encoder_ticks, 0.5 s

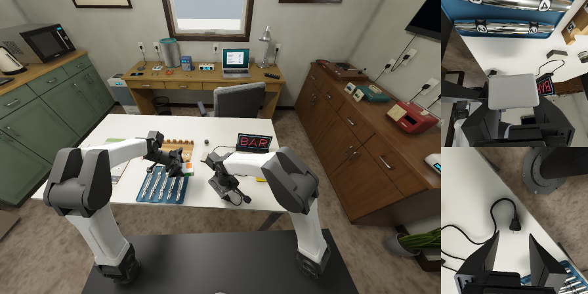R joints 43 34 98 43 93 4, 336 -53 74, 10 3 -99, -61 79 -4, 60. L joints 5 22 106 40 44 -74, 436 173 144, 9 -73 -68, 99 11 2, 60. Camera 33 -2 764, 66 -2 -75, -3 -100 0
2532,2433,3162,2534,3103,2099,60,2105,2293,3254,2498,2547,1208,60

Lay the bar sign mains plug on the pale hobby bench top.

2532,2433,3162,2519,3101,2075,55,2092,2307,3237,2533,2492,1132,50
